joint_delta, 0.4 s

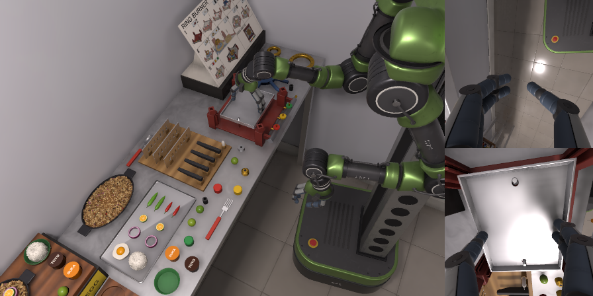R joints -22 4 109 -23 -78 -148, 521 -90 936, 3 -2 -100, -98 22 -3, 110, tips 0 -62 148, 12 65 149, -12 64 149. L joints 2 -39 128 -6 -107 -11, 228 232 830, 36 -2 -93, -92 15 -35, 26, tips 0 22 145, 12 -21 146, -12 -21 146. Torso joints 685. Base. Camera 212 880 2011, 25 -54 -80, -95 -30 -9

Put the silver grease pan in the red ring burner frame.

R502496500499507500516t500487495i500506497m500506498 L499500500500499501500t500500500i500499500m500499500 B500500500
